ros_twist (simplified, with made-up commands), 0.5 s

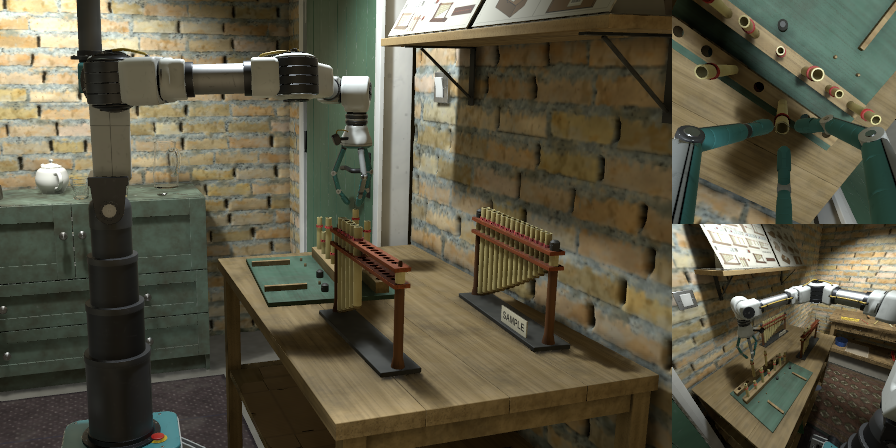R 635 15 995, 0 0 -100, -6 100 0, 27, tips 0 -20 200, 18 10 200, -17 10 200. Base. Camera 65 -1854 1333, 26 94 -20, 96 -26 1

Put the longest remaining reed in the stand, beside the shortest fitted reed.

twist: {linear: {x: 0.003, y: -0.001, z: -0.051}, angular: {x: 0.00, y: 0.00, z: 0.00}}
gripper: {position: 0.027}
thumb: {thumb_x: 0.000, thumb_y: 0.000, thumb_z: 0.000}
index: {index_x: 0.000, index_y: 0.000, index_z: 0.000}
middle: {middle_x: 0.000, middle_y: 0.000, middle_z: 0.000}
cmd_vel: {linear: {x: 0.000, y: 0.000}, angular: {z: 0.000}}
